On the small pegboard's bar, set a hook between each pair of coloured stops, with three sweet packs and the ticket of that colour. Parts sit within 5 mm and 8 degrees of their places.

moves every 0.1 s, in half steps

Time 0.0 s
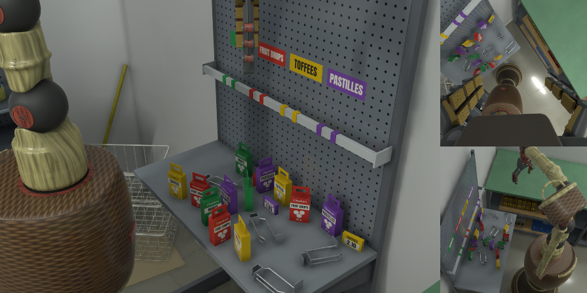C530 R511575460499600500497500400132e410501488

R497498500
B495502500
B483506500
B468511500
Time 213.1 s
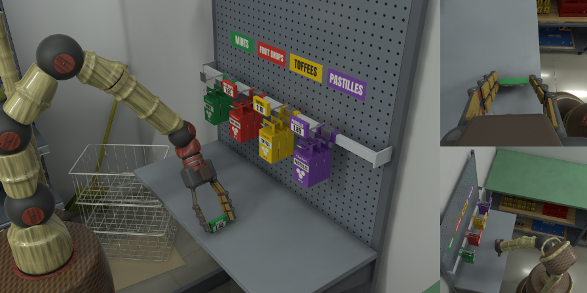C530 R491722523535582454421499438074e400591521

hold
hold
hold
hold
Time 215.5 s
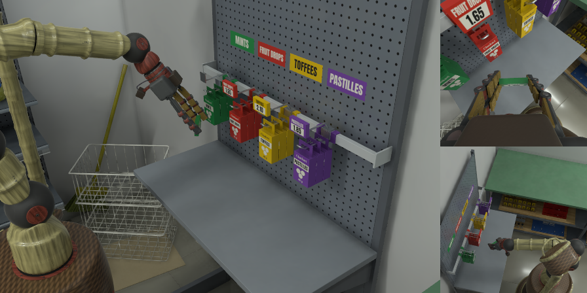C530 R477656561556583498494502400059e358578498

R490406570504462498500
R493410572504460498500
R496414575504460495500
R499420577502460494500
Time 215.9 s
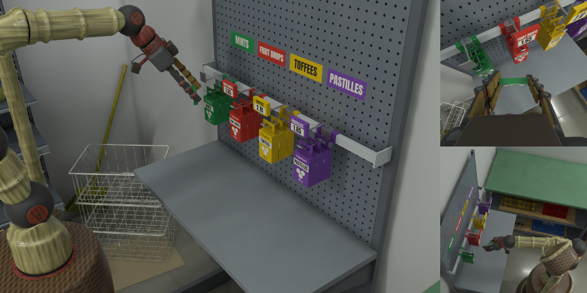C530 R476638576555582515521504402059e357577498

R504430581500460493500
R512440584500462493500
R518462579499466494500
R522480570498472496500
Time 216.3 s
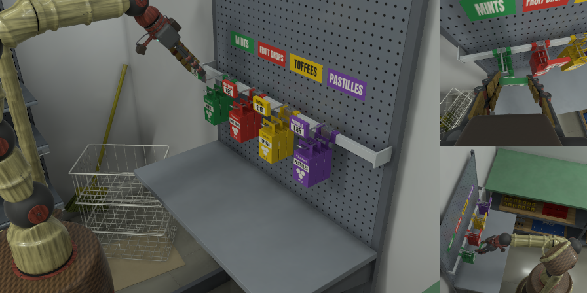C530 R478627593552580529546502411059e363576503

R521492551497480498500
R516498535498486499500
R506498515
hold
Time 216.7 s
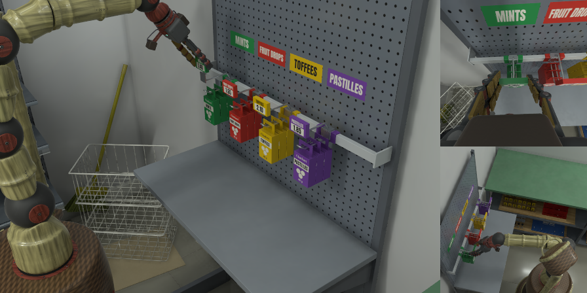C530 R481626601549580533556500417059e369577508

hold
hold
hold
hold
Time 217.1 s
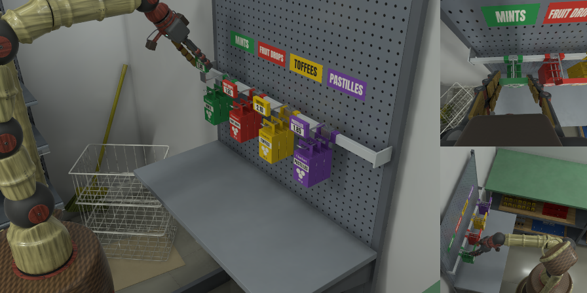C530 R481626601549580533556500417059e369577508

R500504497
R498510496
R498514496501500498500
R498514499
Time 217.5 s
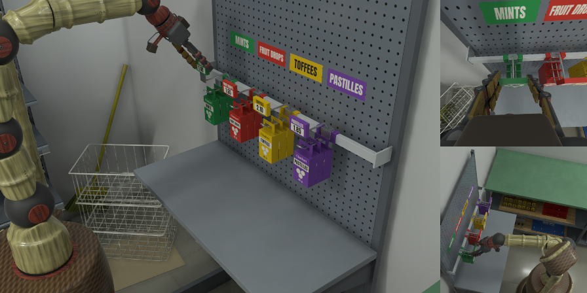C530 R482629601550580534556500417059e369577508

R498516499
R500522500
R500522500
R500516500
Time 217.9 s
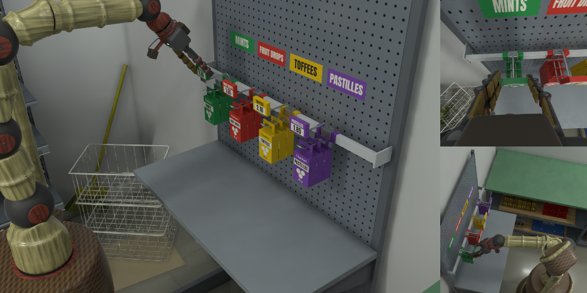C530 R482633601550580534556500417059e369577508

R500506497
R500500497
hold
hold
R498498499498500499512
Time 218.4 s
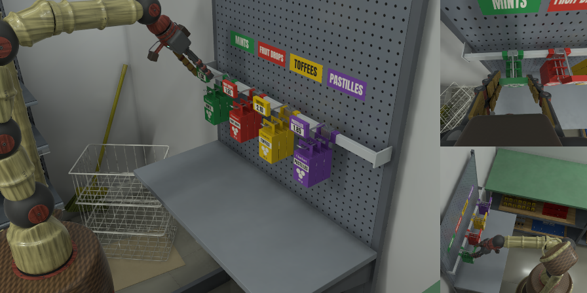C530 R482635601550580534556500417059e369577508

hold
hold
hold
hold
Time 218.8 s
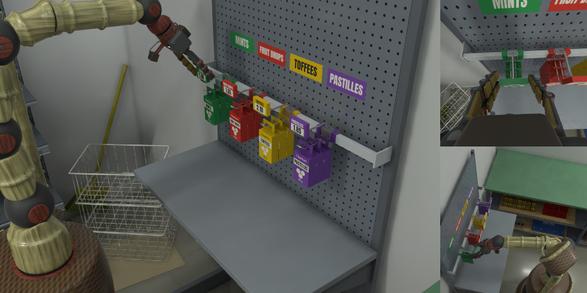C530 R482635601550580533556500417071e369577508

hold
R492488494
R486478489
R479466484501500498514
